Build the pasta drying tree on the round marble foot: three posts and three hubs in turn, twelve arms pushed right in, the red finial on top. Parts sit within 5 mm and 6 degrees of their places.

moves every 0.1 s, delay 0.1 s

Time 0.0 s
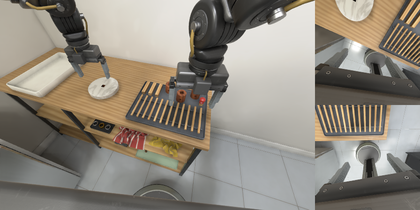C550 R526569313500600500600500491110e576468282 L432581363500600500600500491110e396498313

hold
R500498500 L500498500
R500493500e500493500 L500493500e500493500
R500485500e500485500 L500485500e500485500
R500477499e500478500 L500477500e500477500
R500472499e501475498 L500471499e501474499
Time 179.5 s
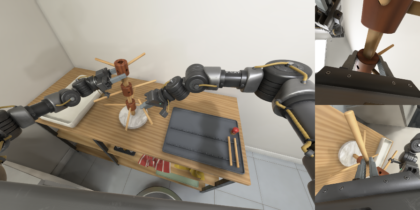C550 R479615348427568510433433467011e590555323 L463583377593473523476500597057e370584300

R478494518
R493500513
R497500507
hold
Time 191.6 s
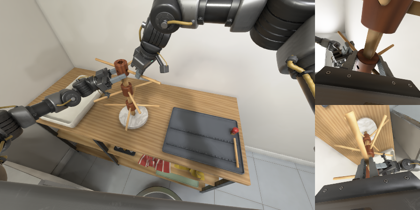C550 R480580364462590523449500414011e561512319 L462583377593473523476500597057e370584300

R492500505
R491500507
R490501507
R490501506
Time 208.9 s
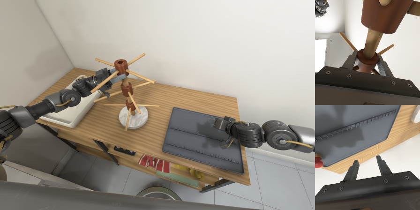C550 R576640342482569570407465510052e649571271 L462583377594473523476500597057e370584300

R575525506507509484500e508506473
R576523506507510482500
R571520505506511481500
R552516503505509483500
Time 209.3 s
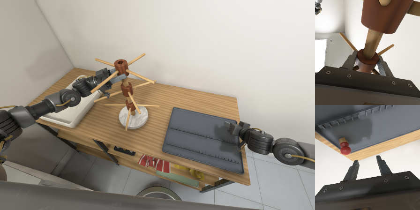C550 R608651345507563577403486520052e653574259 L462583377594473523476500597057e370584300

R531511501504507487500
R512506501
hold
hold
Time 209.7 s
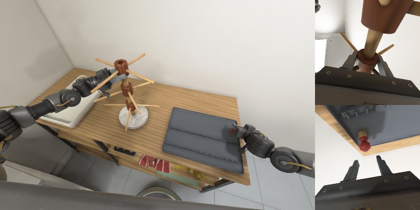C550 R620655345522558579404500527052e652578258 L462583377594473523476500597057e370584300

hold
hold
R499500501500500499500
R499502501
R499513501500499500500
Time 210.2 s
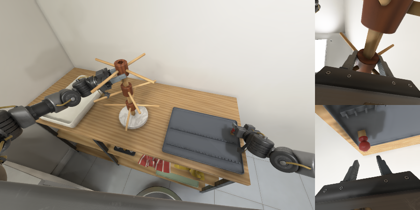C550 R620654345522558579404500528052e652578258 L462583377594473523476500597057e370584300

R500525502500498500500
R500530502
R499526502
R499518500
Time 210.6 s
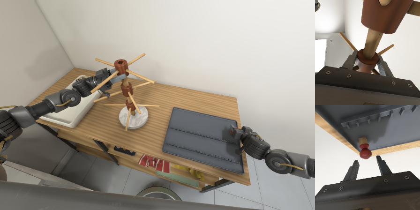C550 R620660345521557579403500526052e650583260 L462583377594473523476500597057e370584300

R499511500
hold
hold
hold
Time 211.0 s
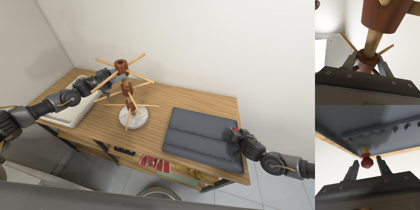C550 R620667345521557579403500526052e648586260 L462583377594473523476500597057e370584300

R500500501500500500460
R500500501500500500460
R500500501500500500460
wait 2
R500500500500500500460
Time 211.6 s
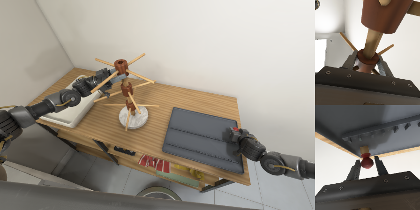C550 R620667345521557579403500526034e648586260 L462583377594473523476500597057e370584300

hold
hold
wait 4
R500489501e504491501
R497477502500498500500
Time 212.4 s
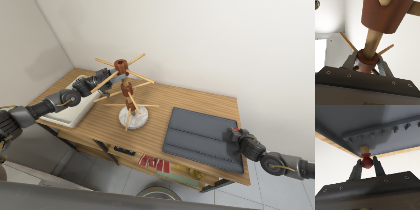C550 R620667345521557579403500526032e648586260 L462583377594473523476500597057e370584300

R484462507501491501500
R468455511501482502500
R452453518502477502500
R442455521503475502500
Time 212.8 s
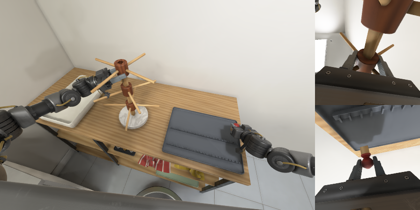C550 R614655347512557581401499516032e651578259 L462583377594473523476500597057e370584300

R435459523504476502500
R434460523504476501500e495489523
R434460522504478500500e492488529
R436459520504479500500e490488531
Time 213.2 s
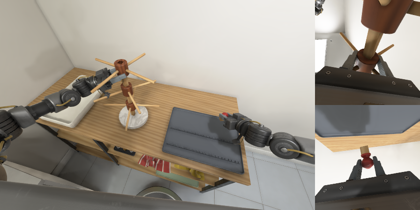C550 R592638355485553584401497484032e651573264 L462583377594473523476500597057e370584300

R435458519504480500500e487488534
R437459518504481499500e485486536
R437458517504482498500
R437458516503482498500
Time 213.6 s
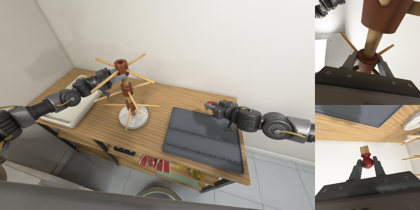C550 R567623362464548580409499459032e647568277 L462583377594473523476500597057e370584300

R437457515502483498500
R438457515502484498500
R439457514502485498500e468471542
R439457513501486497500
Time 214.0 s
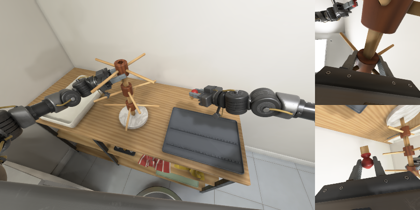C550 R543606368448547571420504440032e637561293 L462583377594473523476500597057e370584300

R439457511500486497500
R439457510500486497500
R439457509500487498500
R439456509499488498500e451462530
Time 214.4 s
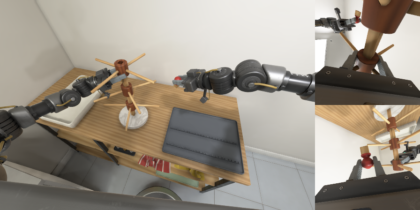C550 R520590372437548561433507426032e623549307 L462583377594473523476500597057e370584300

R439458508498488497500
R439458507498488497500
R437459506498488498500
R437460505497489498500
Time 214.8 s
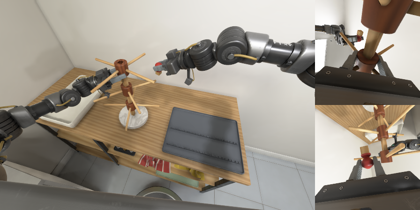C550 R500576375430551551445508417032e604535318 L462583377594473523476500597057e370584300

R437462504496489498500
R437464503496489498500
R437475502495488499500
R442487500495487499500
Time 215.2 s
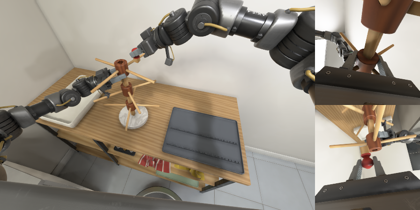C550 R473559377425555535460505408032e580524323 L462583377594473523476500597057e370584300

R462503500496491500500
R484510501
R500512502
R503508501
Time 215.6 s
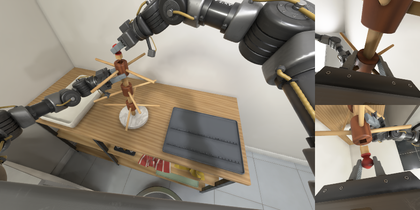C550 R457557376422558523472500404032e564523323 L463583377593472523476500597057e371584300

hold
hold
R498501501
hold
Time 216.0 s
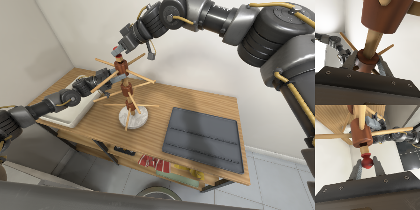C550 R457559376421557523472500404032e563524324 L462583377594473523476500597057e370584300

hold
hold
hold
R501500501
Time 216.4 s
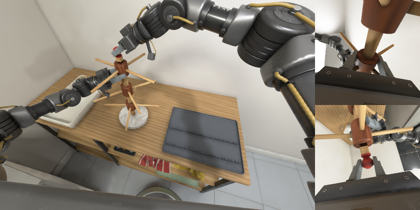C550 R457559376421557523472500404032e563524324 L462583377594473523476500597057e370584300

hold
hold
hold
R500502501500499500500
